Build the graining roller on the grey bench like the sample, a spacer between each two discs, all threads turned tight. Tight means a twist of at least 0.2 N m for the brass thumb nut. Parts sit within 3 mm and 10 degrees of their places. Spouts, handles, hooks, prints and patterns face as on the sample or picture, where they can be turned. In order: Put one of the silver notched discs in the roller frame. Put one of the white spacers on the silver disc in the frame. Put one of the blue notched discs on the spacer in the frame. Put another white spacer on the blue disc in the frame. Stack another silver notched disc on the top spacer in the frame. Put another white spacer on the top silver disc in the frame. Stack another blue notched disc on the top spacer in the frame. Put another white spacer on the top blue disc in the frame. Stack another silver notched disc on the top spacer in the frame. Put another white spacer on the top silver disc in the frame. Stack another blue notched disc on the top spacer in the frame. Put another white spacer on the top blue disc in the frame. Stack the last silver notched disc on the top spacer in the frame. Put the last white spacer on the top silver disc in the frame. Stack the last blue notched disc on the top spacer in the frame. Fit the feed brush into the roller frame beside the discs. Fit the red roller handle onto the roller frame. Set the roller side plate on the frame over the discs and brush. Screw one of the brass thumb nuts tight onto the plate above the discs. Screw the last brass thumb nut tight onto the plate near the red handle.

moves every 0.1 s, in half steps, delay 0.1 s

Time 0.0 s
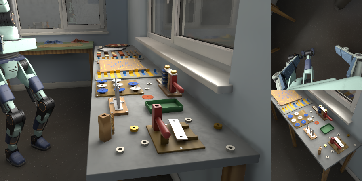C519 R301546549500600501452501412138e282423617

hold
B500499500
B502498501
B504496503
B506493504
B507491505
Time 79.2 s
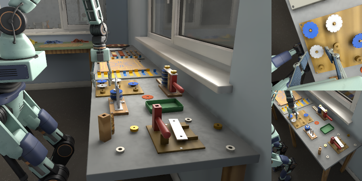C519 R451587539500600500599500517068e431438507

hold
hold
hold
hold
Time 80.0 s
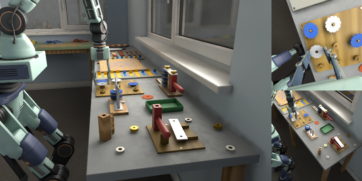C519 R451585540500600500599500517056e430436506

R516408466
R526414443
R537430424
R542452412
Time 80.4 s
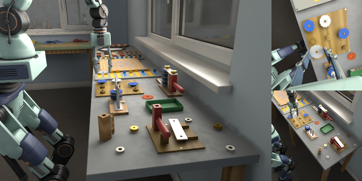C519 R456565530500600500599500517056e420426493

R547466405
R549476399
R550486397
R547496401
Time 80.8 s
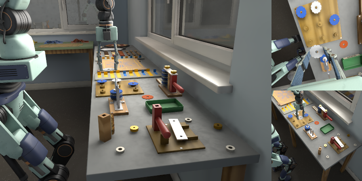C519 R466558509500600501599500517056e415423481

R544502408
R532512433
R518520462
R508516485498500500500
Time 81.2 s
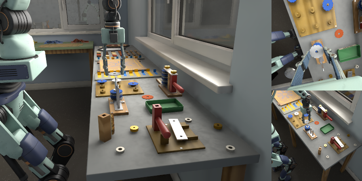C519 R474560492499600501599501517056e417425473

hold
hold
hold
R500510500
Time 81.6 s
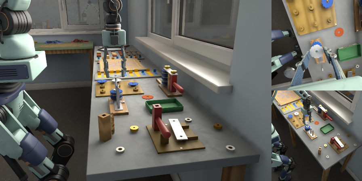C519 R474561491499600500599501517056e419426472

R500522502
R502526502
R500526500
R500532500
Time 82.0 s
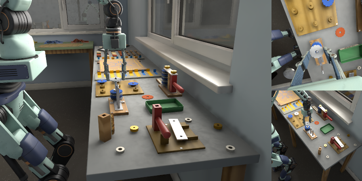C519 R475565492499600500599501517056e422428472

R500540500
R500544500
R500540500
R500526500
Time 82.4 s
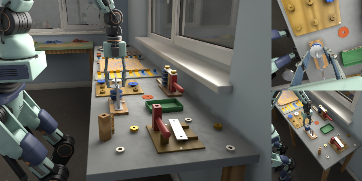C519 R475574492499600500599501517056e428432472

R500512500
hold
hold
R500500500
hold
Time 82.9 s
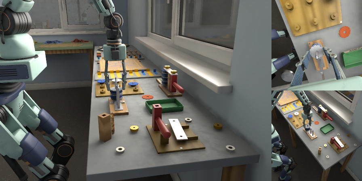C519 R475576492499600500599501517056e430433472

hold
hold
R500500500500500500510
R500500500500500500508
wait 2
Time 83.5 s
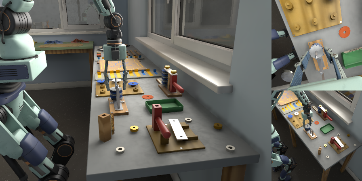C519 R475576492500600500599500517064e430433473

R498492500
R498468500
R500440498500500500472
R500416496
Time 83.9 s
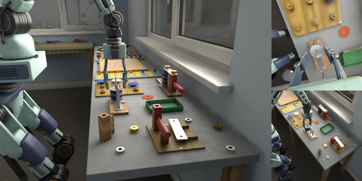C519 R475573491499600500599501517064e428431472

R502414478500502500500
R507444438500504500500
R511480405500504502500
R514496389500506502500
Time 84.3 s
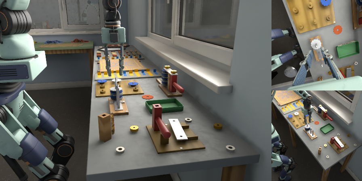C519 R475558486500600500599500516036e416425470

R512500391500506500500
R512500389
R510500388498504500500
R512502393498506500500
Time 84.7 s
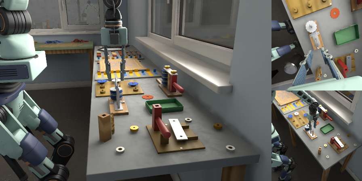C519 R478557462500600501599500512036e415426461

R512502391498506500500
R512506393500506500500
R510508390
R510514392498504500500
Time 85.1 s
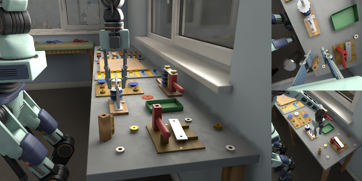C519 R480557441499600500600501509036e416430451

R510518392498506500500
R512526393498506498500
R511536397498506498500
R511548403
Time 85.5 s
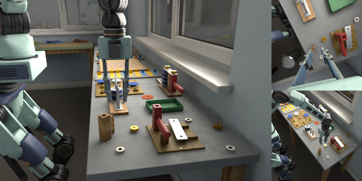C519 R483561418499600501600501505036e419437440

R509562417498504500500
R507576436498506500500
R507578456
R504566478498502498500
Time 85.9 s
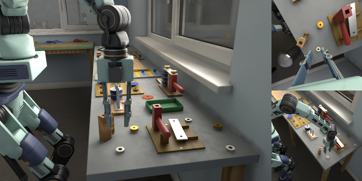C519 R485575397499600501600501501036e424450429

R501544494498502498500
R502518500
hold
hold
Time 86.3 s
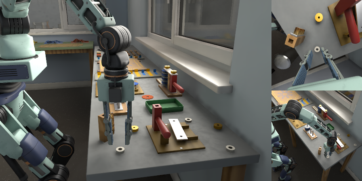C519 R485585394500600500600500499036e427457425

R500500502
R500506502
R500518500
R500528498
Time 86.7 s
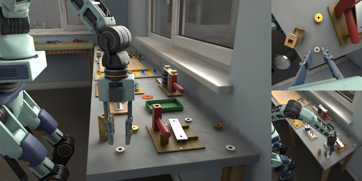C519 R485585394500600500600500499036e427457425

R500528500
R500520500
R500512500
R500506500
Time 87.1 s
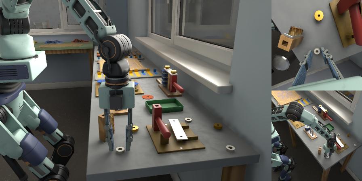C519 R485590394500600500600500499036e429460424

hold
R500500500
R500500500500500500482
hold
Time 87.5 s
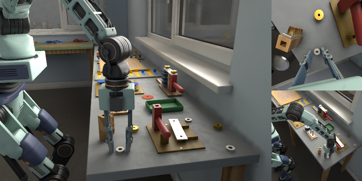C519 R485591394500600500600500499036e429461424

R500500500
hold
hold
hold
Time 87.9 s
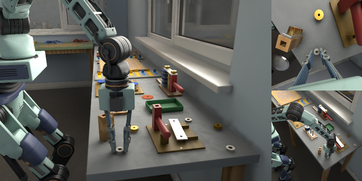C519 R485591394500600500600500499023e429461424

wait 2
R500472500
R500444504500498500500
R498418518
R496408534500496500500
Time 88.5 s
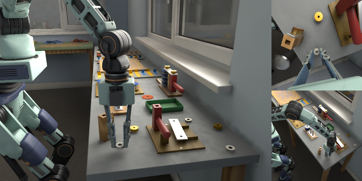C519 R485585394500600500600500500023e427457425

R494410556500494502500
R492424574502494502500
R492438588
R489452597502496502500
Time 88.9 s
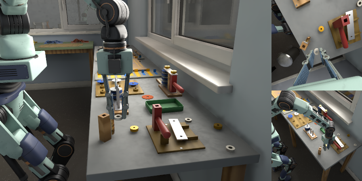C519 R484567405500600499600500504023e421442435

R488464605500494502500
R490474608502494500500
R490480608502496500500
R488486607502496502500
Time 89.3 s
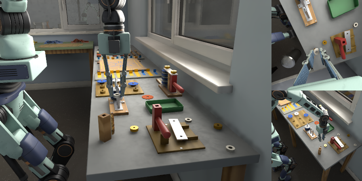C519 R482559425500600499600500507023e416432447

R490492612502494502500
R490496610502494500500
R488500611502496500500
R488500609500496500500
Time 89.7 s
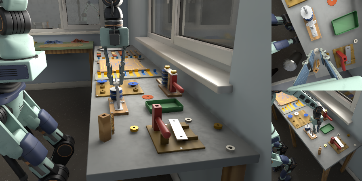C519 R479556448500600500599500510023e414427458

R490500610500494500500
R488500611502494500500
R488502605502496500500
R489506599502496500500
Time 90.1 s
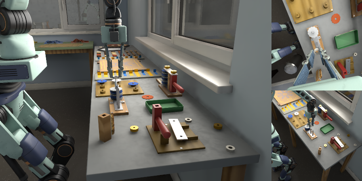C519 R477556472500600499599500514023e414424467

R492514572
R495520542502498500500
R500514516
hold
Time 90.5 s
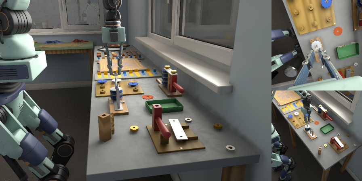C519 R474559491500600499599500517023e417425473

R500500500
hold
R500502500
R500510500
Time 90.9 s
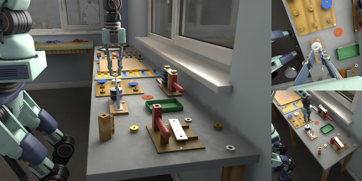C519 R474559492500600500599500517023e417425473

R500522500500500502500
R500528500
R502526500500500500500
R500530500
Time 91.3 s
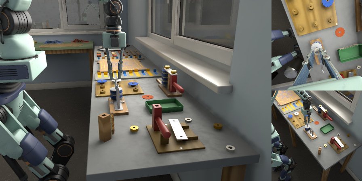C519 R475564492499600500599501517023e421427473

R500536500
R500542500
R500540500
R500528500
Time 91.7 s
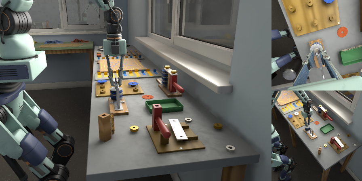C519 R475572492499600500599501517023e426430473

R500512500
hold
hold
R500500500
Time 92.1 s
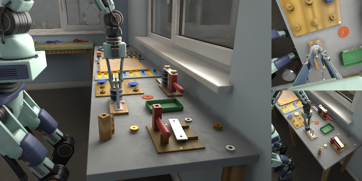C519 R475574492500600500599500517023e429432473

hold
hold
hold
R500500500500500500510
hold
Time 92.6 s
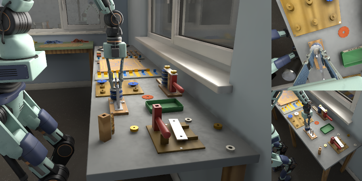C519 R475574492499600500599501517023e429432473

hold
hold
R500492500500500500535
R500468500
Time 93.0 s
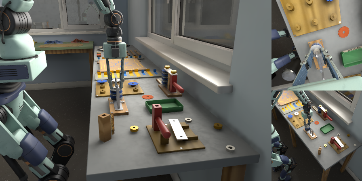C519 R475574492499600500599501517033e429432473

R500446504
R504432517
R514438540
R526466573
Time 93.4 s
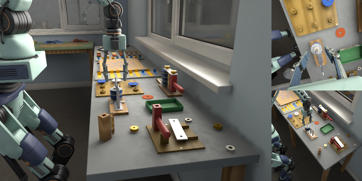C519 R475566492500600500599501517069e422427473

R533494598
R537508607
R537510607
R535516604
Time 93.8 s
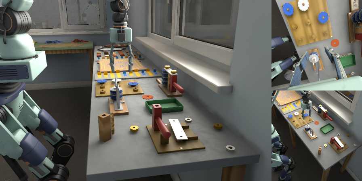C519 R481560512499600499599501517068e426430481

R535524602
R535532598
R532544592
R526562577
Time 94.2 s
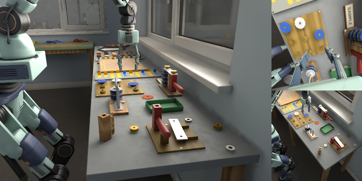C519 R489565534499600499599501517068e437439492

R518570554
R511562529
R505542511
R500518500
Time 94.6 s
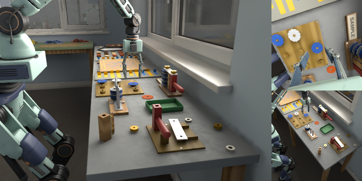C519 R493579547499600499599502517068e446451502

hold
R500500498
hold
R500506500
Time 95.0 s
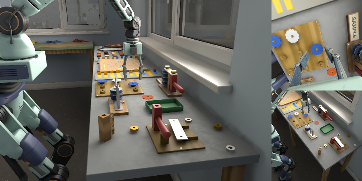C519 R493581547499600499599501517068e446452502

R500518500500500498500
R500528500
R500528500
R502522500
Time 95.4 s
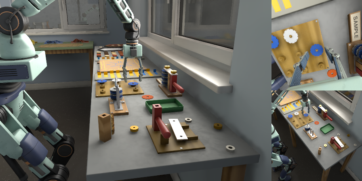C519 R493584547500600500599500517068e447454503

R500512500
R500506500
R500502500
hold
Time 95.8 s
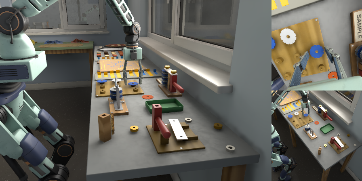C519 R493588547500600500599500517068e448455504

R500500500500500500482
hold
hold
hold
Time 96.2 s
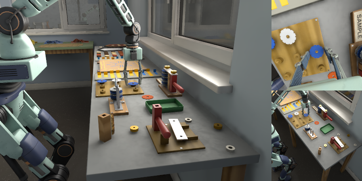C519 R493588547500600500599500517061e448456504

hold
hold
hold
hold
R500476500
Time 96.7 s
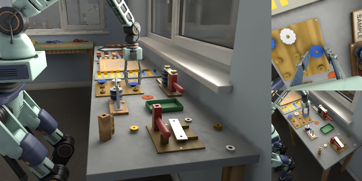C519 R493588547500600500599500517056e448456504

R498450498
R495424487
R491414471
R483418450
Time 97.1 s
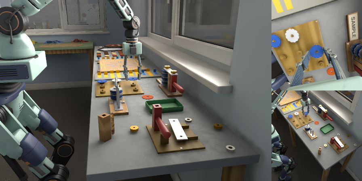C519 R493578546501600500599499517056e445449501

R475430431
R471448418
R468460410500500502500
R468474406
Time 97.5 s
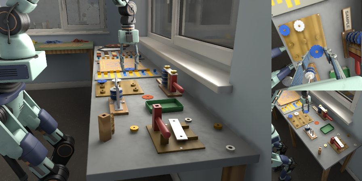C519 R488563532501600500599499517056e434436491

R469480402
R466488404
R467492402
R466498404
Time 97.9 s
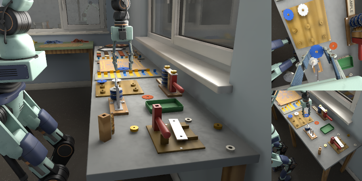C519 R481558511500600501599499517056e424428480

R471504412
R481514439
R488520464
R496514485
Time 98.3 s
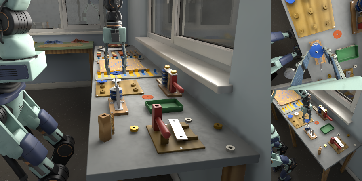C519 R475559494500600501599500517056e418425473

hold
R500500500
hold
R500502500
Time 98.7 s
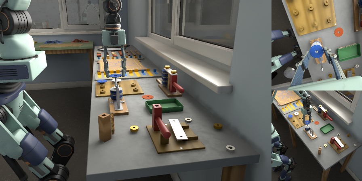C519 R474561491500600500599500517056e418426473

R500510500500500502500
R500520500
R502526500
R502524500
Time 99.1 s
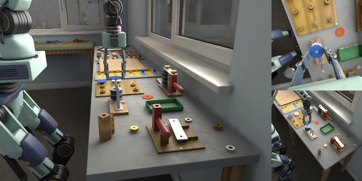C519 R475564491499600500599501517056e421427473

R500526500
R500530500
R500532500
R500532500
